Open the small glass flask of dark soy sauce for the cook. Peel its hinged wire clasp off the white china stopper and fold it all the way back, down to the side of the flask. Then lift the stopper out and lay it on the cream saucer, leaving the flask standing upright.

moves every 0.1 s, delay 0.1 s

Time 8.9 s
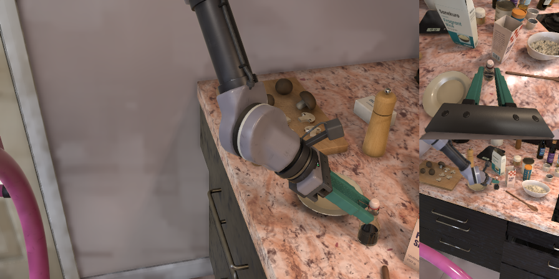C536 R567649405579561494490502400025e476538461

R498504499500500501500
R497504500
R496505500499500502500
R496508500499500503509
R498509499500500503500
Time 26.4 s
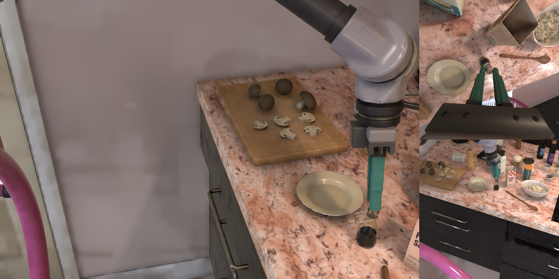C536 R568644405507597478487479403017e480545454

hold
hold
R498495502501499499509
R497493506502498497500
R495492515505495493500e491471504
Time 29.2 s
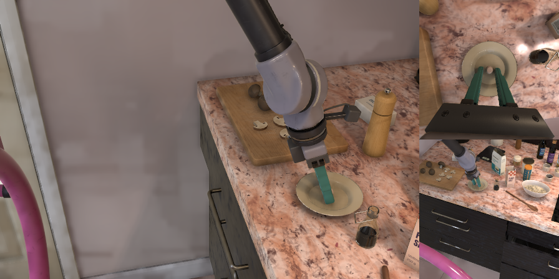C536 R557665433534594498504497400027e475530454

R498491500
R497482499501501498500
R494475499501502497540
R491466499501503496500
R489463500501504496540
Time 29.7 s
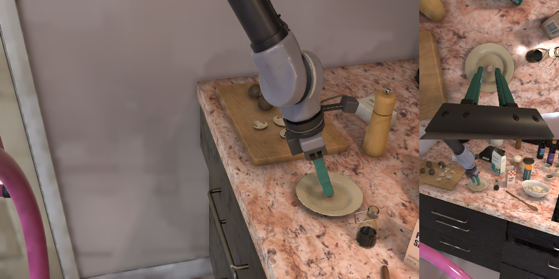C536 R555657433537593499502498400027e472520451

R488466500501503497540e484469493
R488472499501502497515
R491481499
R494487500500501499500
R497494500
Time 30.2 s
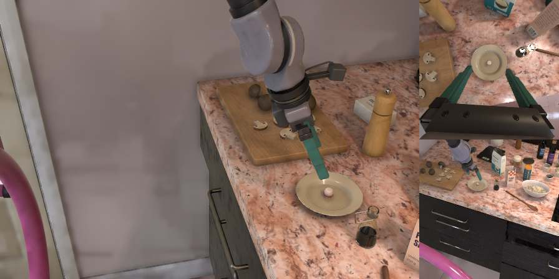C536 R550643434542591499498500400080e465507447

hold
hold
hold
hold
hold
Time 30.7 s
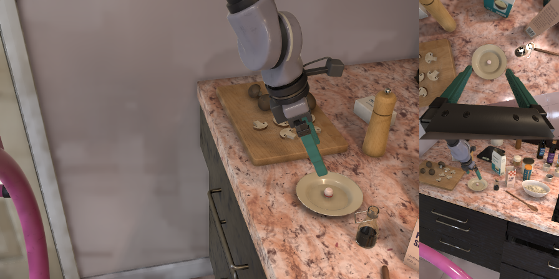C536 R550642434542591498497500400080e465507448

hold
hold
hold
hold
hold
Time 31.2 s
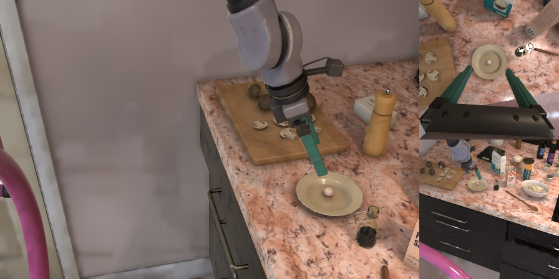C536 R550642434542591498497500400080e465507448

done
